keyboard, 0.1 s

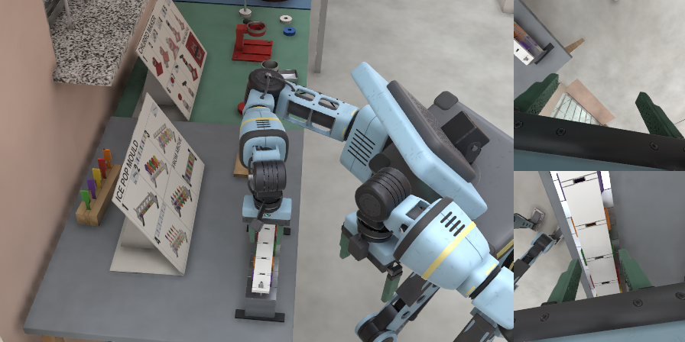R 46 1185 1041, 0 100 0, -100 -1 8, 54. L 224 952 752, 0 100 0, 55 0 -84, 110. Base. Camera 1316, 1 68 73, 100 -2 0

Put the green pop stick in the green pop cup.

R> d1 r19
